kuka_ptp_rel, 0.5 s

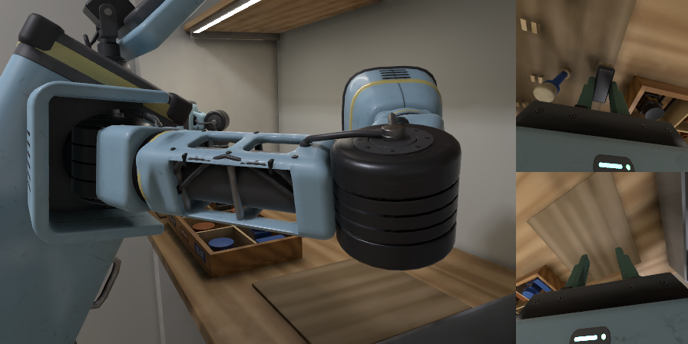R joints 114 68 -70 118 94 -103 71, 441 -341 140, 0 0 -100, -36 -93 0, 48. L joints 129 62 -101 101 -87 85 32, 515 366 69, 1 0 -100, -10 -99 0, 26. Torso joints 351. Base. Camera -32 -761 358, 51 84 -19, 85 -53 -4

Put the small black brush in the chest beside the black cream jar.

R: PTP_REL {A1 0.09, A2 -0.05, A3 0.05, A4 -0.02, A5 0.06, A6 -0.10, A7 0.04}
L: PTP_REL {A1 4.49, A2 -7.12, A3 1.64, A4 11.48, A5 3.94, A6 2.48, A7 17.73}
L: GRIP(15.8)
